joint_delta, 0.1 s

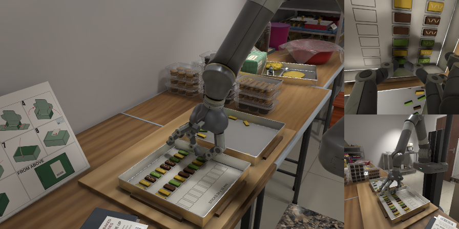R joints -31 28 -7 126 -4 19 12, 493 186 49, 18 2 -98, 97 14 18, 11, tips 0 -19 175, 30 105 171, 0 16 177, -30 106 171. Torso joints 665. Camera -60 897 608, 63 -65 -43, -72 -69 -1

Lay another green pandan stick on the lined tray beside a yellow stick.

R499475497497487540489516t500492500i500516489m500508501r500516488
